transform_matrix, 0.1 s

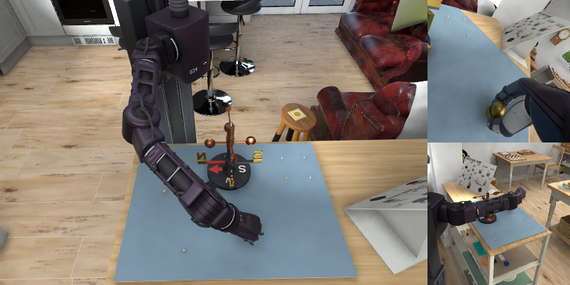R 603 -364 33, 0 0 -100, 76 65 -1, 19, tips 12 23 104, 20 56 105, 5 54 105, -8 34 51, -17 33 47. Base. Camera 732 -639 721, -43 51 -74, 77 64 -1
matrix: -0.653 0.758 -0.004 0.603 0.758 0.653 -0.003 -0.364 0.000 -0.005 -1.000 0.033; gripper: 0.019; thumb: 0.012 0.023 0.104; index: 0.020 0.056 0.105; middle: 0.005 0.054 0.105; ring: -0.008 0.034 0.051; little: -0.017 0.033 0.047
base: 0.000 0.000 0.000

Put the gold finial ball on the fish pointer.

matrix: -0.652 0.758 -0.004 0.602 0.758 0.652 -0.002 -0.364 0.001 -0.005 -1.000 0.036; gripper: 0.004; thumb: 0.013 0.032 0.102; index: 0.019 0.050 0.104; middle: 0.005 0.050 0.103; ring: -0.008 0.034 0.050; little: -0.017 0.033 0.045
